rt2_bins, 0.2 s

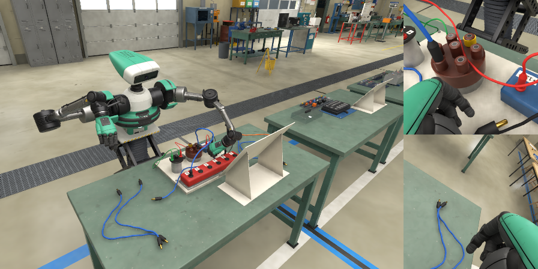R 466 -324 320, 1 1 -100, 99 -14 1, 16, tips 15 25 124, 16 68 125, 6 44 74, -10 40 66, -21 39 60. L 474 279 60, -34 30 -89, 51 86 9, 19, tips 15 -23 124, 15 -71 125, 7 -43 74, -10 -40 66, -21 -39 60. Base. Camera 1429 -644 917, -67 57 -48, 63 77 4

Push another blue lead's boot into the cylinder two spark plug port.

0 128 128 128 128 128 128 215 128 128 128 128 128 128 128 128 128 128 128 128 128 128 128 127 130 125 127 127 128 203 128 128 128 128 128 128 128 128 128 128 128 128 128 128 128 128 128 128
